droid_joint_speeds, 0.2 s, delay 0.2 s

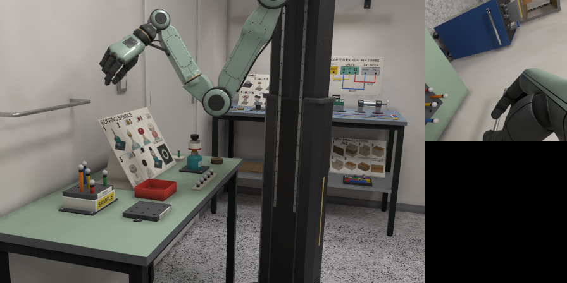R joints 54 20 129 28 -104 -68, 463 -380 424, 19 -54 -82, 94 34 0, 11, tips 19 35 149, 21 77 150, 8 53 90, -14 48 80. Torso joints 776. Base. Camera 1319 846 523, -73 -65 -21, -67 74 2

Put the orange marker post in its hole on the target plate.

[0.00, 0.00, 0.00, 0.00, 0.00, 0.00, 0.90, 0.000, 0.000, 0.000, 0.000, 0.000, 0.000, 0.000, 0.000, 0.000, 0.000, 0.000, 0.000, 0.000, -0.272, 0.000, 0.01]
